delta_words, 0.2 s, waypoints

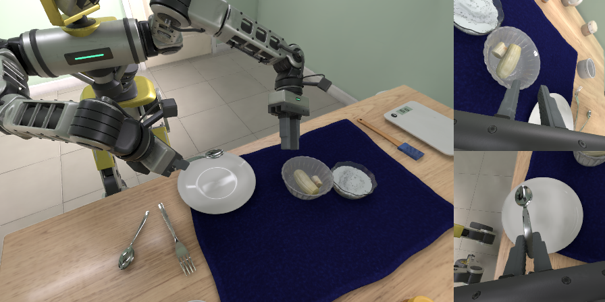R -108 399 354, 40 83 39, 72 -2 -69, 11. L 146 418 424, 0 66 -75, -73 -51 -46, 28. Camera 525, -1 72 70, 100 2 0

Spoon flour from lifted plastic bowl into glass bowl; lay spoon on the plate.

R right 0 close 11 L right 22 down 2 away 2 tipaway 4 ccw 7 tipleft 4
